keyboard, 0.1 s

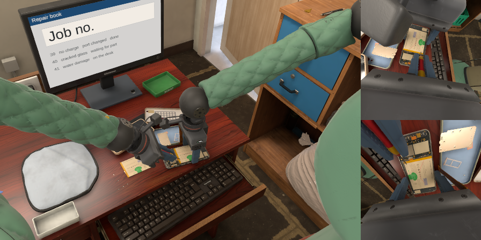R 64 806 659, 0 100 0, -35 0 94, 68. L 0 775 614, 67 70 25, 35 0 -94, 13. Base. Camera 824, 3 71 70, 100 -4 0

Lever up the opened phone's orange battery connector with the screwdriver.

L> a5 f2 w4 l2 x13
